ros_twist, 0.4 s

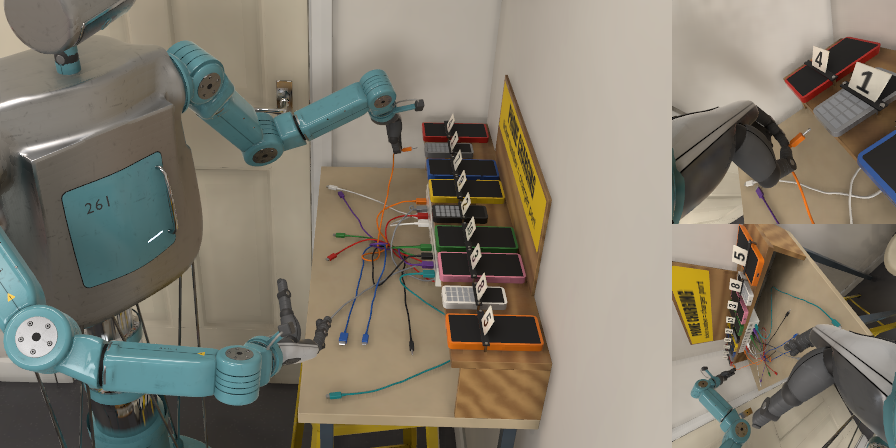R 433 125 201, -59 78 21, 35 48 -80, 96, tips 15 -12 123, 21 106 124, 4 106 125. L 149 745 133, 24 4 -97, 63 -77 12, 0, tips 17 -38 107, 19 -52 109, 7 -45 64. Base. Camera 1168 -619 1072, -55 62 -56, 74 67 0

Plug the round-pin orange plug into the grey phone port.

right_twist: {linear: {x: 0.000, y: 0.000, z: 0.000}, angular: {x: 0.00, y: 0.00, z: 0.00}}
right_gripper: {position: 0.096}
right_thumb: {thumb_x: 0.000, thumb_y: 0.000, thumb_z: 0.000}
right_index: {index_x: 0.000, index_y: 0.000, index_z: 0.000}
right_middle: {middle_x: 0.000, middle_y: 0.000, middle_z: 0.000}
left_twist: {linear: {x: 0.008, y: 0.006, z: 0.005}, angular: {x: -0.55, y: 0.01, z: -0.09}}
left_gripper: {position: 0.000}
left_thumb: {thumb_x: 0.000, thumb_y: 0.000, thumb_z: 0.000}
left_index: {index_x: 0.000, index_y: 0.000, index_z: 0.000}
left_middle: {middle_x: 0.000, middle_y: 0.002, middle_z: 0.002}
cmd_vel: {linear: {x: 0.000, y: 0.000}, angular: {z: 0.000}}
